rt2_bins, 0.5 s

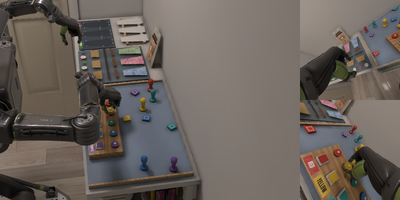R 458 72 868, 1 0 -100, 86 51 1, 15, tips 15 25 124, 15 66 126, 7 45 63, -10 42 56, -22 42 51. L 323 384 1029, 0 -1 -100, -99 -13 0, 26, tips 15 -18 125, 15 -76 126, 6 -43 74, -10 -40 66, -22 -39 59. Base. Camera 368 -1354 2046, 14 77 -62, 98 -17 1

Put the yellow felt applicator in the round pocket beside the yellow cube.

0 127 128 123 130 131 128 254 128 128 128 128 128 128 128 128 128 128 128 128 128 128 128 128 128 128 128 128 128 185 128 128 128 128 128 128 128 128 128 128 128 128 128 128 128 128 128 128
